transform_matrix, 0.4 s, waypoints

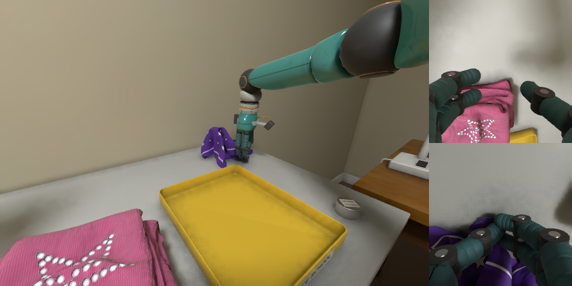R 591 -455 33, 4 1 -100, -38 92 -1, 0, tips 0 -6 145, 12 2 146, -12 2 146. L 418 178 225, 18 -1 -98, 97 -17 18, 40, tips 0 30 145, 12 -28 147, -12 -27 147. Base. Head -34 20. Camera 185 -53 279, 77 -53 -34, -57 -82 0
right matrix: -0.923 -0.383 0.037 0.591 -0.383 0.924 0.007 -0.455 -0.037 -0.008 -0.999 0.033; gripper: 0.000; thumb: 0.000 -0.006 0.145; index: 0.012 0.002 0.146; middle: -0.012 0.002 0.146
left matrix: 0.166 0.969 0.184 0.418 0.986 -0.167 -0.009 0.178 0.022 0.183 -0.983 0.225; gripper: 0.040; thumb: 0.000 0.030 0.145; index: 0.012 -0.028 0.147; middle: -0.012 -0.027 0.147
base: 0.000 0.000 0.000
head: -0.601 0.350

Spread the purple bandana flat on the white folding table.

right matrix: -0.923 -0.383 0.034 0.590 -0.383 0.924 0.008 -0.455 -0.035 -0.005 -0.999 0.034; thumb: 0.000 0.023 0.126; index: 0.012 -0.019 0.133; middle: -0.012 -0.021 0.133
left matrix: 0.166 0.969 0.182 0.418 0.986 -0.167 -0.009 0.178 0.021 0.181 -0.983 0.225; gripper: 0.041; middle: -0.012 -0.028 0.147
